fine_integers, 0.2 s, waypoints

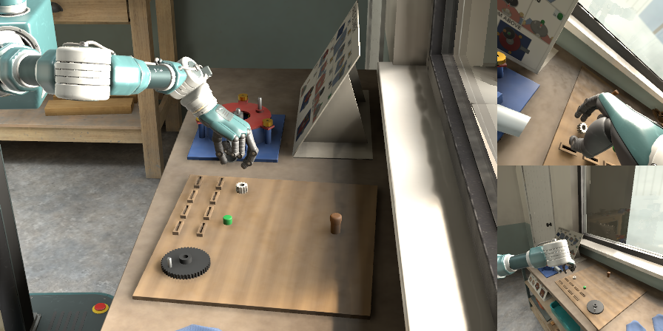R 546 -157 67, 0 1 -100, 97 -26 0, 34, tips 15 22 124, 24 71 125, 6 72 125, -10 40 66, -22 39 60. Base. Camera 620 -1741 906, -2 88 -47, 100 1 -3
54559,-15715,6651,-24889,-19071,-154,3393,1460,2238,12426,2390,7099,12531,629,7163,12530,-1005,3992,6605,-2163,3935,5980,0,0,0

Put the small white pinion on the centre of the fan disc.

55733,-18895,5427,-23533,-20807,-230,3386,1451,2256,12426,2392,7093,12533,631,7157,12533,-1009,3984,6605,-2143,3937,5984,6,6,2
